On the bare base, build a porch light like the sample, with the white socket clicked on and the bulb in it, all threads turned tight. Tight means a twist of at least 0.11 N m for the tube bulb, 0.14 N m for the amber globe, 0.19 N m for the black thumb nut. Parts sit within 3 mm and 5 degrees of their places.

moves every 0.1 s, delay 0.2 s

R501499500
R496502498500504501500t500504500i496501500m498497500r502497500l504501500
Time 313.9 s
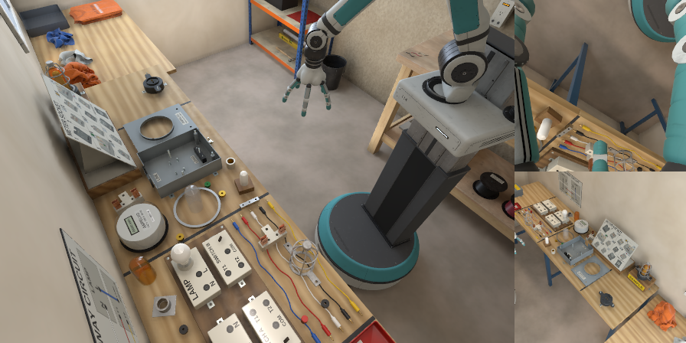C552 R548687490500600500536500407158t500410647i585472647m553573647r447573647l415472647e616551471

R488506494500509502500t500507500i493502500m496494500r504494500l507502500
R479511490499515503500t500510500i491503500m494492500r506492500l509503500
R471515486499521503500t500510500i491503500m494492500r506492500l509503500
R463519483499526504500t500508500i490503500m494492500r506492500l510503500
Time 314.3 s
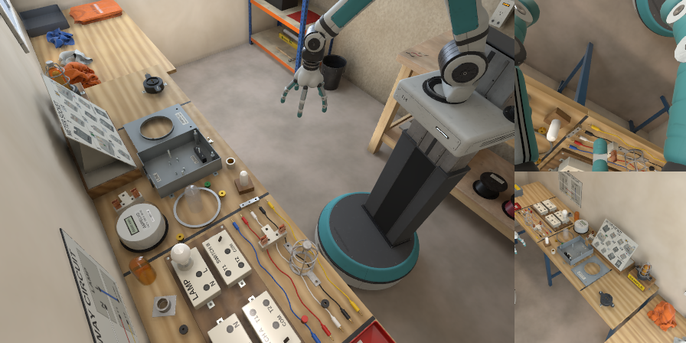C552 R543690487498600500524500403149t500417647i578474647m548567647r452567647l422474647e612553471

R457523480498531506500t500506500i490504500m494492500r506492500l510503500
R453526478497533507500t500505500i490504500m494491500r506491500l510504500
R452526478496534506500t500506500i490504500m494491500r506491500l510504500
R452526478495535506500t500507500i490503500m494491500r506491500l510504500
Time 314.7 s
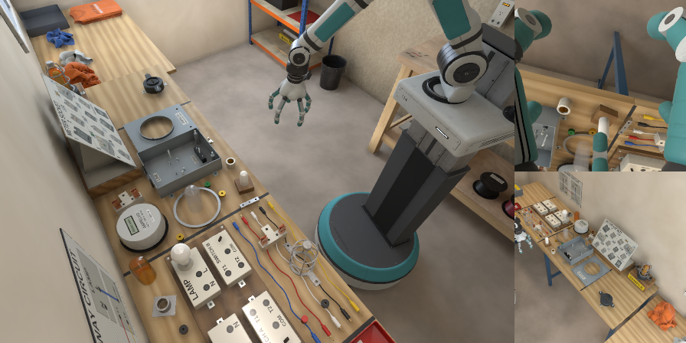C552 R525700479491600500480498402126t500427647i566479647m541557647r459557647l434478647e599563469

R452526477494535507500t500507500i489503500m493491500r507491500l510503500
R452526477493535507500t500508500i489503500m493491500r507491500l511503500
R452525478493534507500t500508500i489503500m493491500r507491500l511503500
R455524479493532506500t500509500i489504500m493491500r507491500l511504500
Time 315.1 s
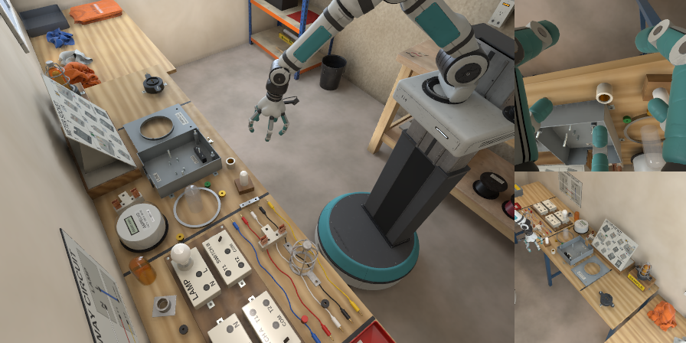C552 R503712469482598499435487425102t500436647i554483647m533546647r467546647l446482647e585577465

R460521481493528505500t500509500i489504500m493491500r507491500l511504500
R466518485493524505500t500509500i489504500m493490500r507490500l511504500
R472514488494520505500t500510500i489504500m493490500r507490500l511504500
R479511490495515504500t500510500i489503500m493490500r507490500l511503500
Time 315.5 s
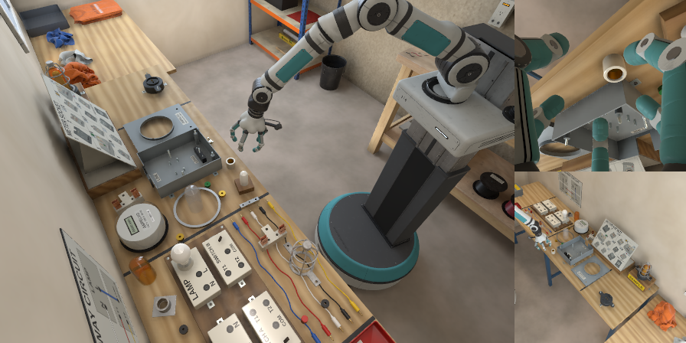C552 R485722461475597498411476461077t500447647i541487647m525535647r475535647l459487647e576592461

R485508493497511502500t500511499i494502499m497495499r504495499l506502499
R491504497498507501500t500511499i495501499m497496499r503496499l505501499
R497501499t500511500
Rt500504499i493502498m495494498r505494498l508502498
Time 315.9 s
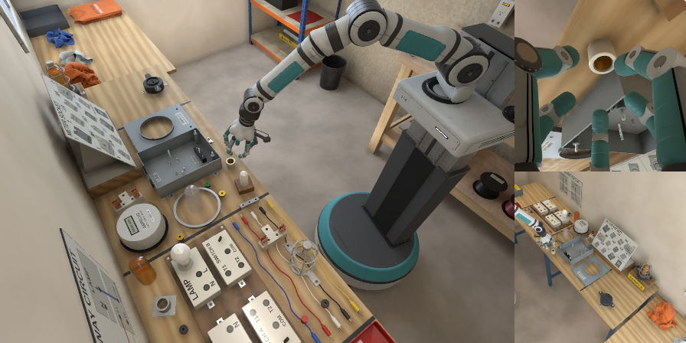C552 R478726457472596498407472478056t500459647i532490647m520527647r481527647l468490647e574599460

R501499500500500501500t500516493i474509487m484478487r516478487l526509487
Rt500502501i500500501m500500501r500500501l500500501
Rt500502500i499500500m500499500r500499500l501500500
R499503500t500496503i513496506m509512506r491512506l487496506
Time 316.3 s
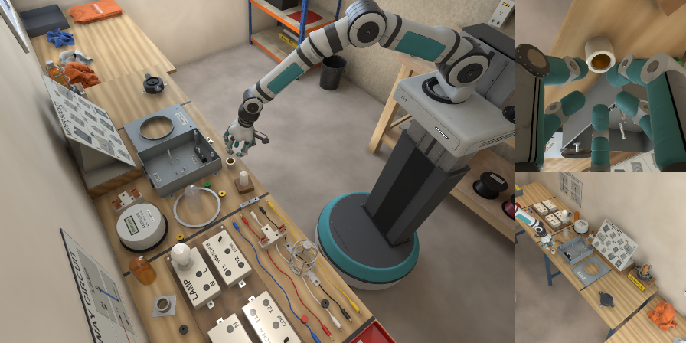C552 R477726457471596498407471479024t500473643i516495641m510514641r491514641l484495641e573600459

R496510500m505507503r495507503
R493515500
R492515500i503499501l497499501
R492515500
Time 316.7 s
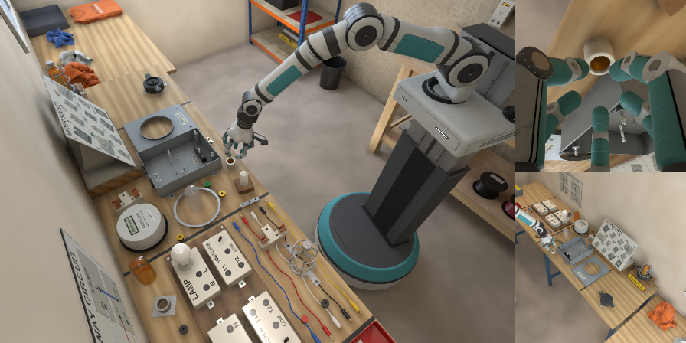C552 R475730457471596498407471479044t500469646i528491646m518524647r482524647l472491646e572604459

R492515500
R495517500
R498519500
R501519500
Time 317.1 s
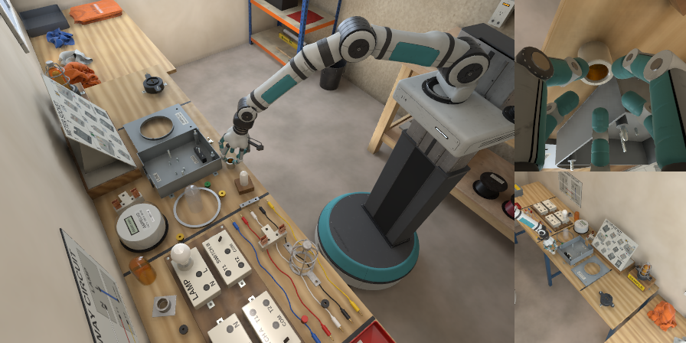C552 R471737457471596498407471479045t500469646i529491647m518525647r482525647l471491647e569613459

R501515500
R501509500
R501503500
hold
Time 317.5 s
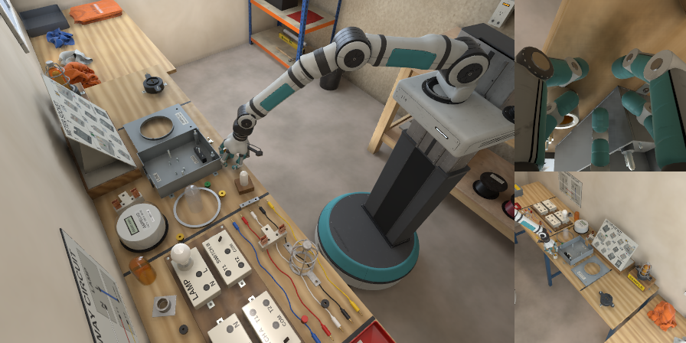C552 R471744457471596498407471479045t500469646i529491647m518525647r482525647l471491647e569618459

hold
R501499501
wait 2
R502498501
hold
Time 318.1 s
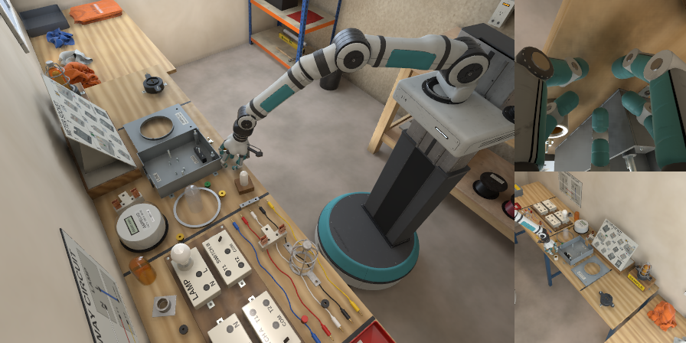C552 R471745457471596498407471479045t500469646i529491647m518525647r482525647l471491647e569620459

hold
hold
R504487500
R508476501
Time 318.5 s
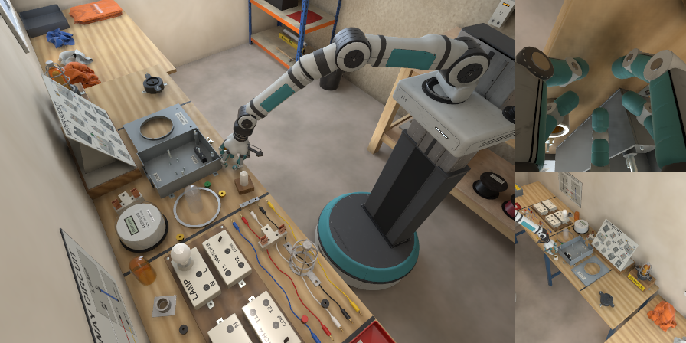C552 R472744457471596498407471479045t500469646i529491647m518525647r482525647l471491647e569619459

R509471501
R509476501
R505484500
hold
